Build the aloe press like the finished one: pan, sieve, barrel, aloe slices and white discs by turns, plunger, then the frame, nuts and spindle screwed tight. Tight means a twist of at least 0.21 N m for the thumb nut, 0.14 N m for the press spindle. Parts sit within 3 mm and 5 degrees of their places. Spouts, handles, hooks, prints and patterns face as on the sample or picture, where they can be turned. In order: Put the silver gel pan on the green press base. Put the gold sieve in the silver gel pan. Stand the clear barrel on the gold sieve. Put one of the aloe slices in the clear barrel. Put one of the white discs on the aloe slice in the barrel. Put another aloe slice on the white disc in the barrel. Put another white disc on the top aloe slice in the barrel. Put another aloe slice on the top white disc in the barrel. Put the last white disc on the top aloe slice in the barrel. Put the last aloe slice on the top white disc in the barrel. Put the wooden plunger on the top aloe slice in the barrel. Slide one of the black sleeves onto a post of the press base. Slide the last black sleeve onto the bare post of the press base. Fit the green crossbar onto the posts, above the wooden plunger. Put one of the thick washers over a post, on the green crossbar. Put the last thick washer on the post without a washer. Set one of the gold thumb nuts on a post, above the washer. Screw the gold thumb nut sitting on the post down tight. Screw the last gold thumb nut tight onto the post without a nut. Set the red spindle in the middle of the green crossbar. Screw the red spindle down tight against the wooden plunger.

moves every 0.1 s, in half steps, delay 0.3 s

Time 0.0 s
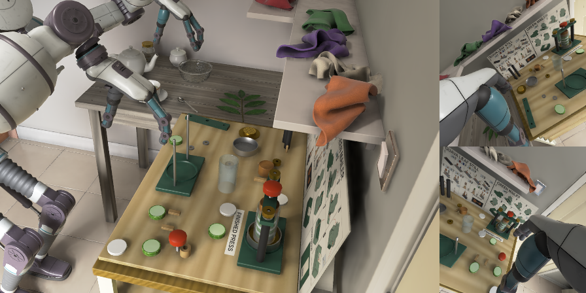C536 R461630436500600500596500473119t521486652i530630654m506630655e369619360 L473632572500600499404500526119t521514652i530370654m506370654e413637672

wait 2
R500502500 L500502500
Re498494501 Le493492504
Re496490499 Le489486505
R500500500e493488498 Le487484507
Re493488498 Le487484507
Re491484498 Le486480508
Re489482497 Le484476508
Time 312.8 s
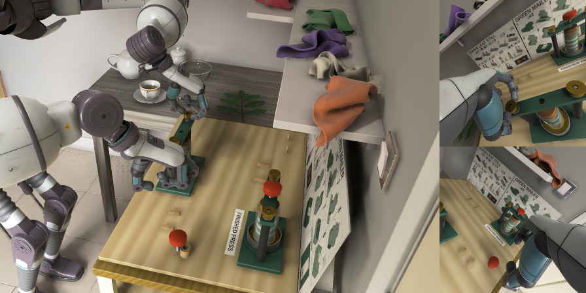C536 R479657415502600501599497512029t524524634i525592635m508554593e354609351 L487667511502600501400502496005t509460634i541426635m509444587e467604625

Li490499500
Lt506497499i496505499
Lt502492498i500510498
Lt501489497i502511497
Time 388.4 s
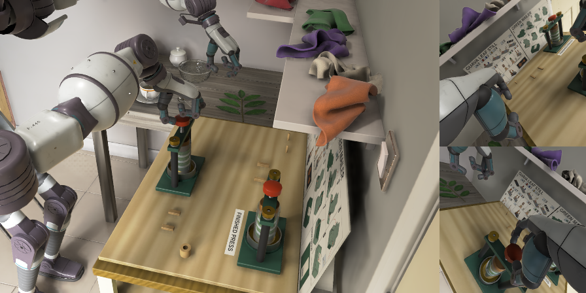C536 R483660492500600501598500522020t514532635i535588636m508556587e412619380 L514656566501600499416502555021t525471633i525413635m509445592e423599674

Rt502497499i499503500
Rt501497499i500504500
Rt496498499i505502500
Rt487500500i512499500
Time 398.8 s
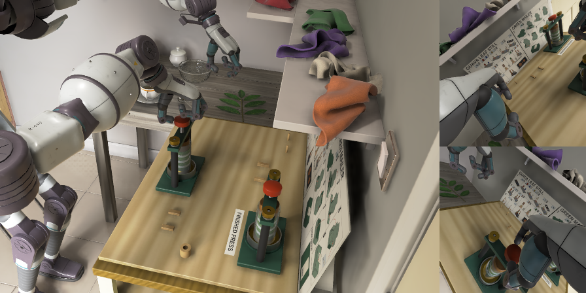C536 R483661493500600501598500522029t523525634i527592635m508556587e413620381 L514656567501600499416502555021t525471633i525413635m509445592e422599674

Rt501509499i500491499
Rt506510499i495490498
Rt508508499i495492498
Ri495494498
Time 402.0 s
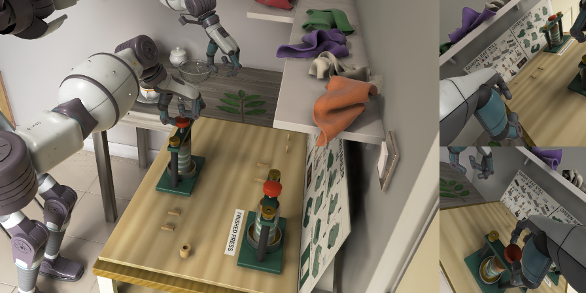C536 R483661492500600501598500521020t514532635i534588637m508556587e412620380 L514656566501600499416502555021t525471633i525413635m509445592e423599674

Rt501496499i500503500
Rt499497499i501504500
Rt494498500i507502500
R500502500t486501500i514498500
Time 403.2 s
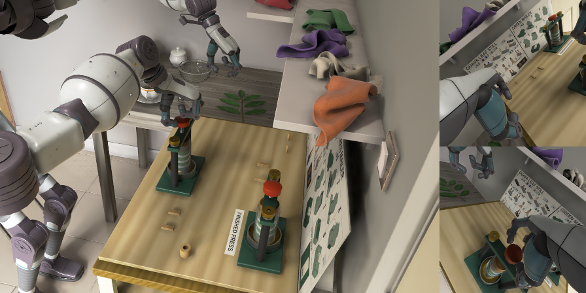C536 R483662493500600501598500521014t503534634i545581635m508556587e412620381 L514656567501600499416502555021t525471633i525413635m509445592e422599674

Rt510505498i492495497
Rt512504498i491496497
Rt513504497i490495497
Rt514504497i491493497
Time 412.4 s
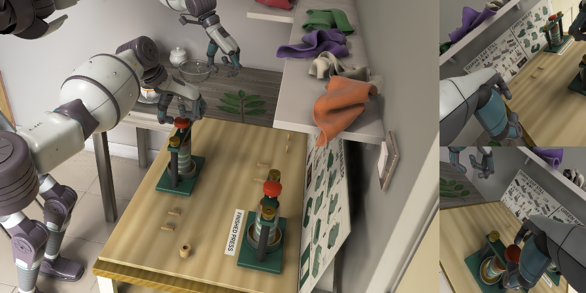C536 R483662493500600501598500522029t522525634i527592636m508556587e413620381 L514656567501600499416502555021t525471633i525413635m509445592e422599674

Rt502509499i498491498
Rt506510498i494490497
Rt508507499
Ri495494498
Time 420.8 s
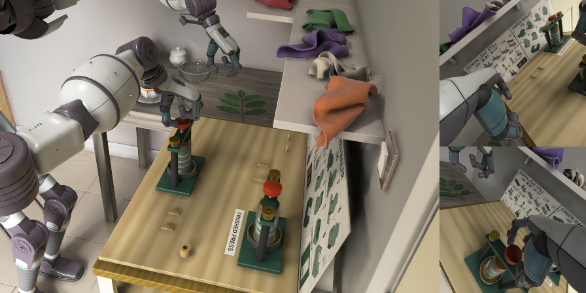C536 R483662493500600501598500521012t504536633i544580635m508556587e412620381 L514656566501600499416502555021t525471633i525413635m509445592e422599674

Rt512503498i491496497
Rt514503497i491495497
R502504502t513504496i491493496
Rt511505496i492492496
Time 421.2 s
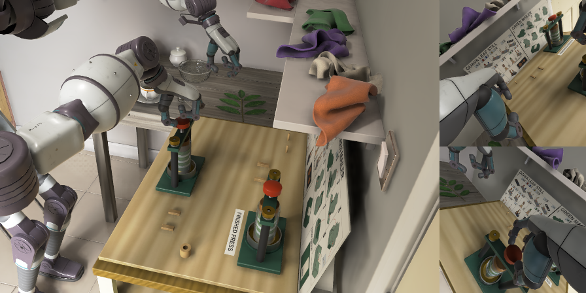C536 R483662493500600501598500522016t508534635i540584636m508556587e412620381 L514656566501600499416502555021t525471633i525413635m509445592e422598674

Rt508505496
Rt503497499i497500500
Rt501495499i500504500
Rt499496500
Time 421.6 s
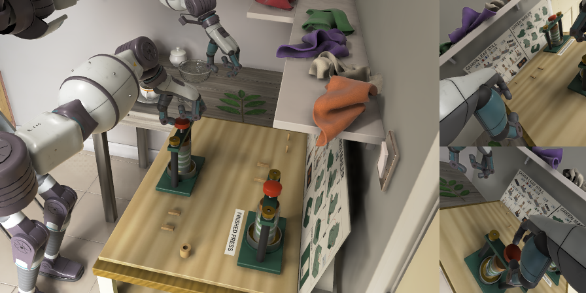C536 R483662492500600501598500521022t521531635i528589636m508556587e412620380 L514656566501600499416502555021t525471633i525413635m509445592e423599674

Rt494498500i507502500
Rt486501500i514498500
Rt481505500i518494500
Rt484507500i514493500
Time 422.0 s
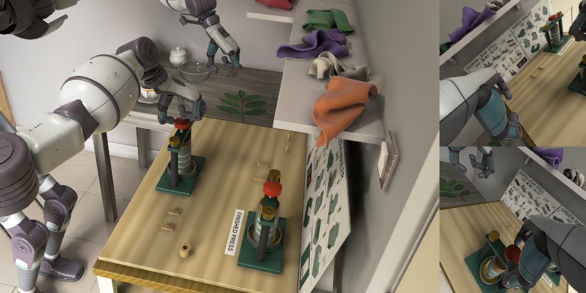C536 R483662493500600501598500522028t524525634i525591636m508556587e412620381 L514656567501600499416502555021t525471633i525413635m509445592e422599674

Rt493508499i505492499
Rt502509499i498491498
Rt506510498i494490497
Rt508507499
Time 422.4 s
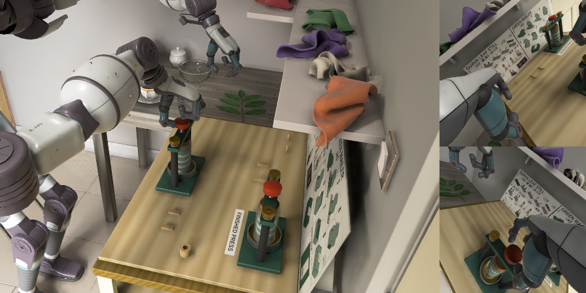C536 R483662493500600501598500522022t504529634i545587636m508556587e412620381 L514656567501600499416502555021t525471633i525413635m509445592e422599674

Ri495494498
Rt509505499i494495498
Rt510504498i493496497
Rt512504498i492496497
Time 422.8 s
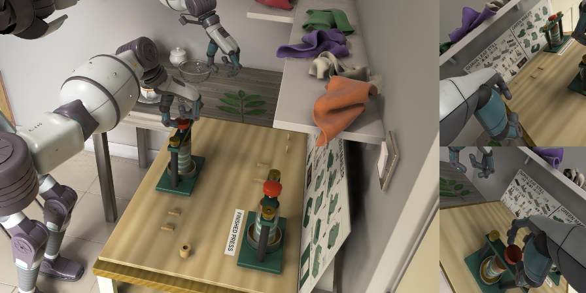C536 R483662493500600501598500521012t504535633i544580635m508556587e412620381 L514656566501600499416502555021t525471633i525413635m509445592e422599674

Rt513503497i491495497
Rt513504497i490494497
Rt512504496i491492496
Rt510505496i494491496
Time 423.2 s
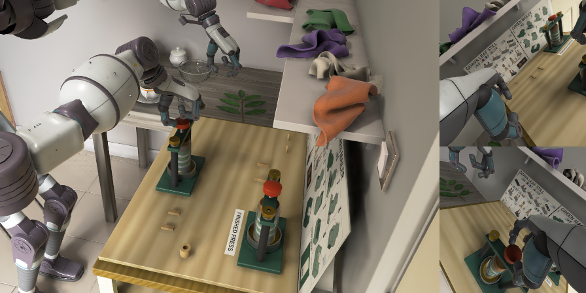C536 R483662493500600501598500521017t510534635i539585636m508556587e412620381 L514656566501600499416502555021t525471633i525413635m509445592e423599674

Rt504497498i496499499
Rt502496499i499503500
Rt500496500i500505500
Rt497497500i504503500
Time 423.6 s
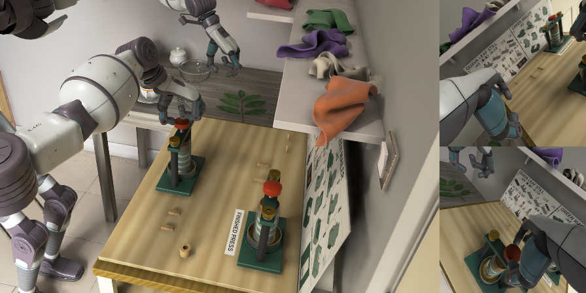C536 R483662492500600501598500521022t523530635i526588636m508556587e412620380 L514656566501600499416502555021t525471633i525413635m509445592e423599674

R500502500t489500500i511500500
Rt482503500i517495500
Rt481507500i516492500
Rt489507500i509492500
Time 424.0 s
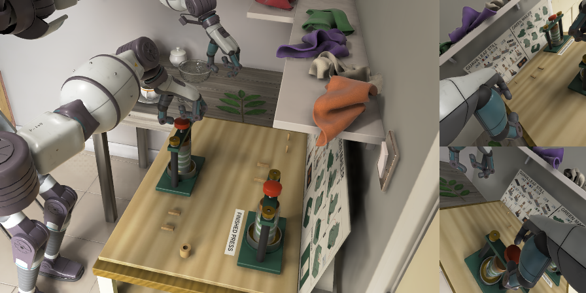C536 R483662493500600501598500522029t523525634i526592636m508556587e412620381 L514656567501600499416502555021t525471633i525413635m509445592e422599674

Rt499509499i501492499
Rt506510499i496491498
Rt507510498i495491497
Rt507506499i495494498
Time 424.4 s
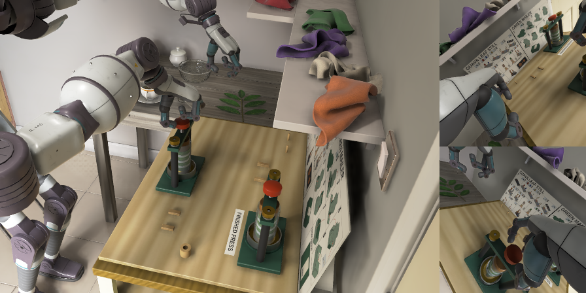C536 R483663493500600501598500522019t502531634i545585636m508556587e412620381 L514656566501600499416502555021t525471633i525413635m509445592e422599674

Rt508505499i494495498
Rt510504498i493496497
Rt511504498i492496497
Rt512504497i491496496
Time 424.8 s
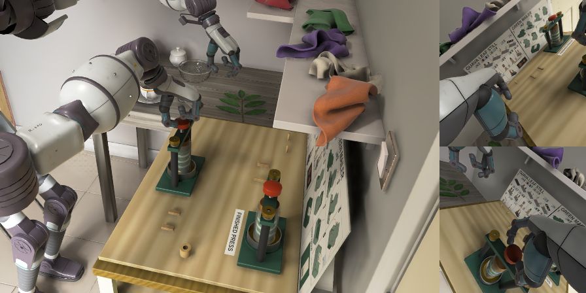C536 R483662493500600501598500521012t505535634i544580635m508556587e412620381 L514656566501600499416502555021t525471633i525413635m509445592e422598674

Rt513504497i491494497
Rt512504496i491493496
Rt511505496i493491496
hold
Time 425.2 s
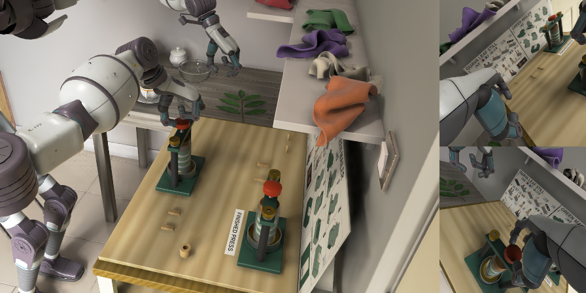C536 R483662493500600501598500522018t512533635i537586636m508556587e412620381 L514656566501600499416502555021t525471633i525413635m509445592e423599674

Rt503497499i498501500
Rt501495499i500504500
Rt498496499i501504499
Rt492498500i508502500
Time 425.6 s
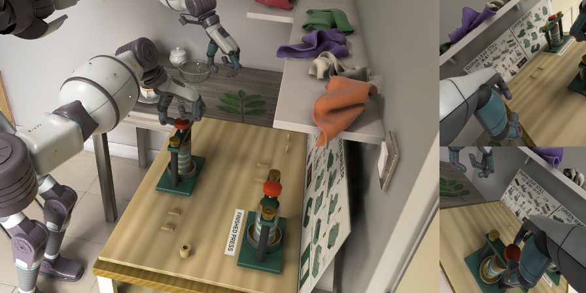C536 R483662492500600501598500521022t524529634i526588636m508556587e412620380 L514656566501600499416502555021t525471633i525413635m509445592e423599674

Rt484502500i514497500
Rt481506500i518493500
Rt486507500i512492500
Rt495508500i504492500
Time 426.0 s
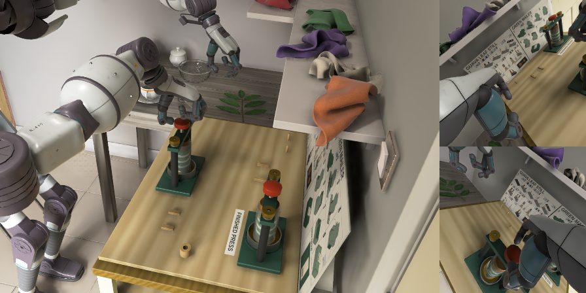C536 R483663493500600501598500522029t521525633i528592635m508556587e412620381 L514656567501600499416502555021t525471633i525413635m509445592e422599674

Rt503509499i497491498
Rt507510498i495490497
Rt507507499i495493498
Rt508505499i495495498
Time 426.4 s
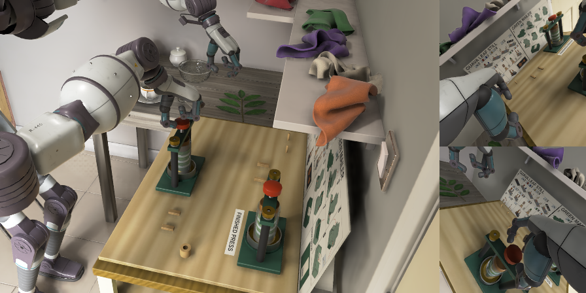C536 R483663493500600501598500522017t502532634i546583636m508556587e412620381 L514656566501600499416502555021t525471633i525413635m509445592e422599674

Rt509504499i494496498
Rt510504498i492496497
Rt512504498i491496497
Rt513503497i491495497
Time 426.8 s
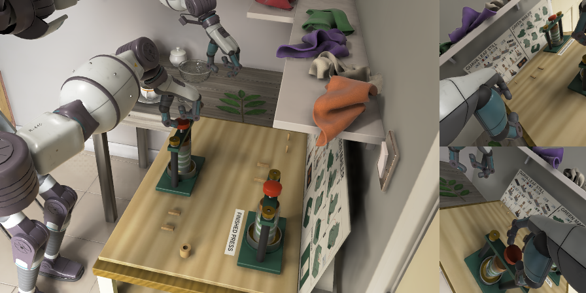C536 R483662493500600501598500521013t505535634i543580635m508556587e412620381 L514656566501600499416502555021t525471633i525413635m509445592e422598674

Rt513504496i491493496
Rt511504496i492492496
Rt509505496
Rt504497499i497500499
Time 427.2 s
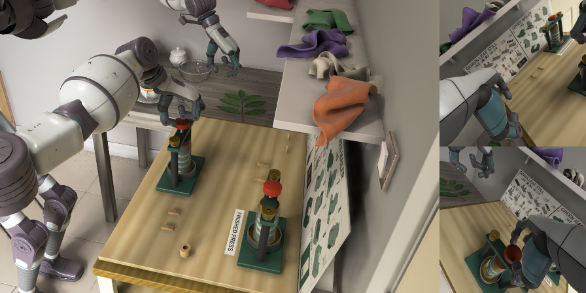C536 R483662493500600501598500521019t514532635i535587637m508556587e412620381 L514656566501600499416502555021t525471633i525413635m509445592e423599674

Rt501496499i499503500
Rt500496500i500504500
Rt495497500i505503500
R500502500t487500500i512499500
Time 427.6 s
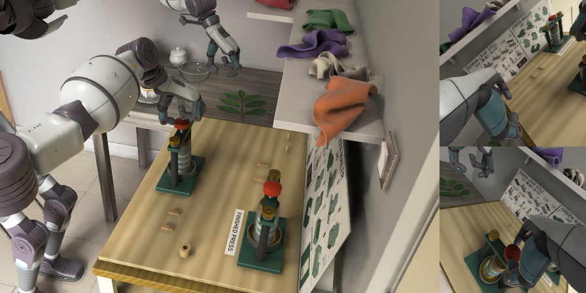C536 R483662492500600501598500521023t524529634i525588636m508556587e412620381 L514656566501600499416502555021t525471633i525413635m509445592e423599674

Rt481504500i517495500
Rt483507500i515493500
Rt491507499i507493499
Rt501509499i500491498
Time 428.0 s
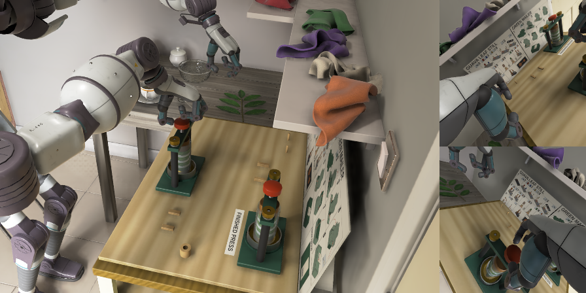C536 R483663493500600501598500522028t518525634i531592636m508556587e412620381 L514656567501600499416502555021t525471633i525413635m509445592e422599674

Rt506510499i495490498
Rt508508499i495492498
hold
Rt509505499i495495498
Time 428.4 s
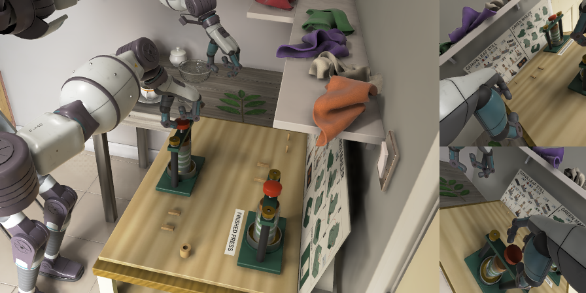C536 R483663493500600501598500522017t502532633i545584635m508556587e412621381 L514656567501600499416502555021t525471633i525413635m509445592e422599674

Rt510504498i493496497
Rt512504498i492496497
Rt513504497i491496497
Rt513504497i491494497
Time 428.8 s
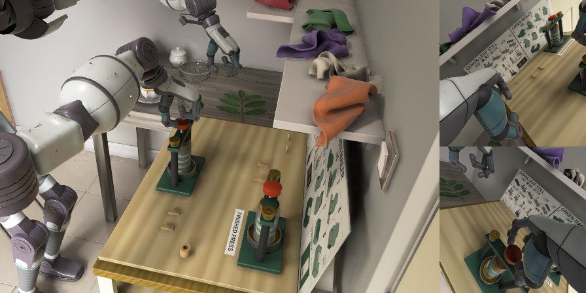C536 R483662493500600501598500522013t506535634i543581635m508556587e412620381 L514656566501600499416502555021t525471633i525413635m509445592e422598674

Rt512504496i491493496
Rt510505496i493491496
Rt505497498i495499499
Rt502496499i498502500
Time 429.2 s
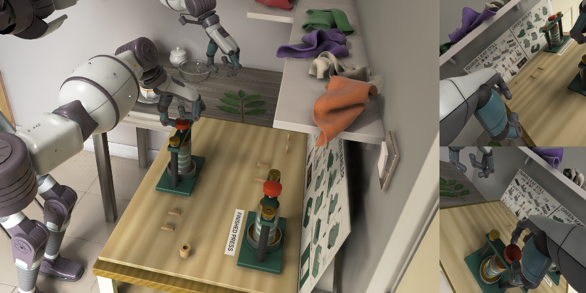C536 R483662492500600501598500521020t516532635i533588636m508556587e412620380 L514656566501600499416502555021t525471633i525413635m509445592e423599674

Rt501496499i500504500
Rt498497500i503504500
Rt490499500i509501500
Rt483502500i516496500
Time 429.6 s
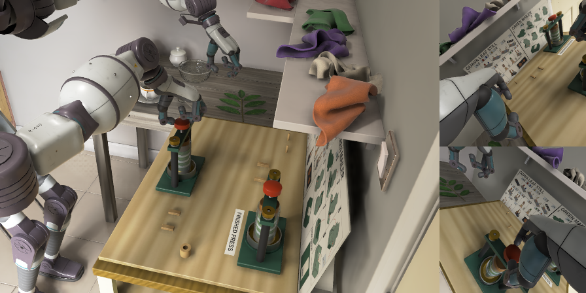C536 R484663493500600501598500522024t524528634i525589635m508556587e412620381 L514656567501600499416502555021t525471633i525413635m509445592e422599674

Rt481506500i517492500
Rt488507500i511492500
Rt497508500i502492499
Rt504510499i496491498
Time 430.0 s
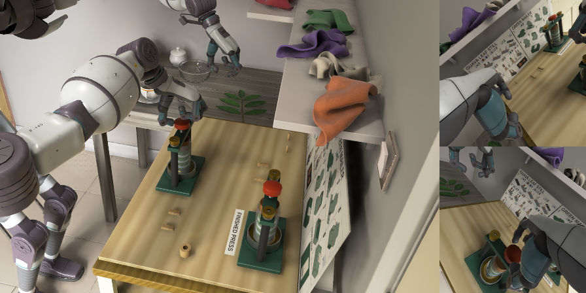C536 R483663493500600501598500522028t514526633i535591636m508556587e412621381 L514656567501600499416502555021t525471633i525413635m509445592e422599674

Rt507511498i494491497
Rt507507499
Rt508505499i495495498
Rt509504498i493496497
